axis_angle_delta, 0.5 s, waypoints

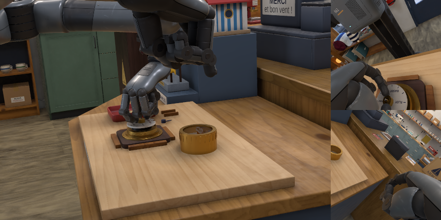R 516 -193 1085, 8 3 -100, 92 37 9, 0, tips 35 77 95, 30 110 120, 6 40 65, -13 38 60. L 552 280 903, 0 0 -100, 81 58 0, 6, tips 18 -30 107, 25 -60 110, 6 -45 64, -14 -42 56. Camera 383 -698 1195, 22 94 -26, 97 -24 -7

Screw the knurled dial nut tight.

right position: 0.0 0.0 0.0; thumb: 0.0 0.0 0.0; index: 0.0 0.0 0.0; middle: 0.0 0.0 0.0; ring: 0.0 -0.1 0.1
left position: 0.0 -0.1 -0.1; rotation: -0.01 0.63 0.78 0.4; gripper: 1.6; thumb: 0.0 0.6 0.0; index: 0.0 -0.9 -0.1; middle: 0.0 0.0 0.6; ring: 0.0 0.1 0.5
